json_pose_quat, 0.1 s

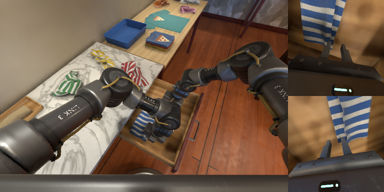R 558 -146 742, 11 21 -97, 47 85 23, 32. L 361 -36 741, 11 20 -97, -46 -86 -23, 32. Base. Head 0 54. Camera 123 0 1463, 58 0 -81, 0 -100 0
{"right": {"position": [0.558, -0.146, 0.742], "rotation": [0.030, 0.245, 0.962, 0.114], "gripper": 0.032}, "left": {"position": [0.361, -0.036, 0.741], "rotation": [0.113, -0.963, 0.241, -0.029], "gripper": 0.032}, "base": [0.000, 0.000, 0.000], "head": [0.001, 0.950]}

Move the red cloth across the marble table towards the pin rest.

{"right": {"position": [0.554, -0.152, 0.750], "rotation": [0.028, 0.246, 0.963, 0.105]}, "left": {"position": [0.357, -0.043, 0.749], "rotation": [0.104, -0.963, 0.246, -0.027]}, "head": [0.004, 0.950]}
